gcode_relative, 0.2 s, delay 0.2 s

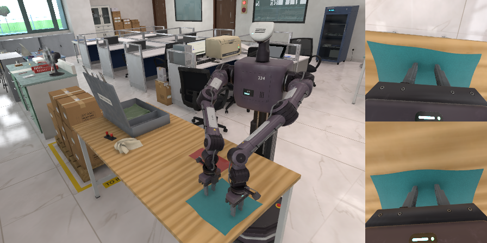R 585 -22 818, 0 0 -100, -97 23 0, 40. L 628 146 819, 0 0 -100, 97 -23 0, 40. Base. Camera 1374 455 1674, -70 -56 -44, -60 80 -5

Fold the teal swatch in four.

G4 P0
